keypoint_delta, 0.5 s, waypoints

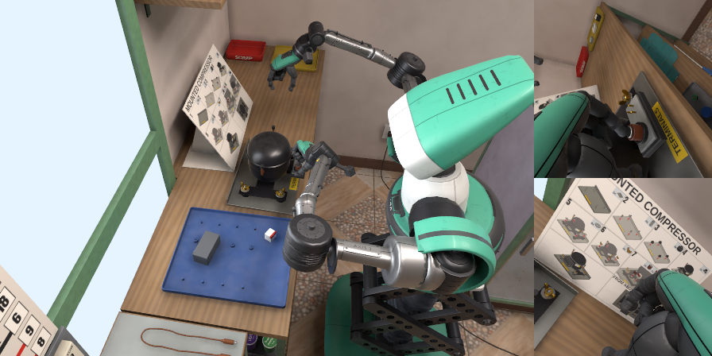R 52 809 1200, 1 100 0, -99 1 13, 30, tips 15 16 125, 15 78 125, 6 44 74, -10 40 66, -21 39 59. L 104 933 930, -46 88 14, -19 6 -98, 22, tips 15 -21 124, 15 -72 126, 7 -43 74, -10 -40 66, -21 -39 60. Base. Camera 1848, 0 73 69, 100 0 0

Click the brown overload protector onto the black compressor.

R500500500504500500495501501t500500500i500500500m500500500r500500500l501500500 L501510500500501499500501499t500500500i500500500m500500499r500501500l500500500 B500500501
